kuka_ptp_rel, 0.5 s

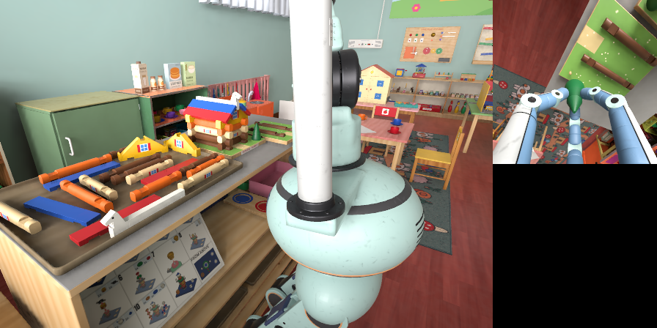R joints 67 49 57 9 69 -69, 257 -603 996, 4 -2 -100, 100 -2 4, 22, tips 0 -20 147, 16 9 147, -16 9 147. Torso joints 281. Base. Camera -206 589 1197, 49 -78 -40, -84 -54 1

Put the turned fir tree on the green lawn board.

PTP_REL {A1 -0.35, A2 6.64, A3 0.08, A4 0.46, A5 -6.69, A6 -0.84}
GRIP(6.8)
